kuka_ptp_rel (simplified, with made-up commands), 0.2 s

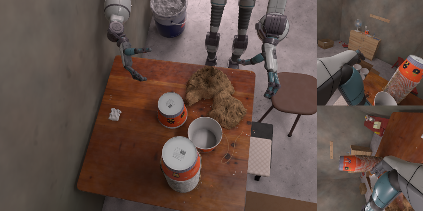R joints 17 60 -6 99 128 -36 52, 678 -382 373, 25 96 15, 83 -13 -55, 119, tips 21 -14 152, 30 130 154, 6 130 154. L joints 39 2 -7 124 1 -87 65, 733 107 439, 50 -57 -66, -77 -64 -4, 119, tips 22 44 131, 30 -159 131, 6 -160 132. Torso joints 527. Camera 1406 -39 1619, -38 -17 -91, -20 98 -10

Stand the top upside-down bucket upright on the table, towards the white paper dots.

R: PTP_REL {A1 0.09, A2 0.07, A3 0.01, A4 0.08, A5 -0.01, A6 0.05, A7 0.09}
R: GRIP(111.6)
R: SET_thumb({thumb_x 0.1, thumb_y 6.1, thumb_z 0.6})
R: SET_index({index_x 0.0, index_y -6.7, index_z 0.6})
R: SET_middle({middle_x 0.0, middle_y -6.6, middle_z 0.0})
L: PTP_REL {A1 0.31, A2 1.03, A3 -1.56, A4 -0.61, A5 0.54, A6 0.15, A7 0.86}
L: SET_thumb({thumb_x 0.0, thumb_y -4.7, thumb_z 4.5})
L: SET_index({index_x 0.0, index_y 2.8, index_z 2.8})
L: SET_middle({middle_x 0.0, middle_y 2.8, middle_z 2.7})
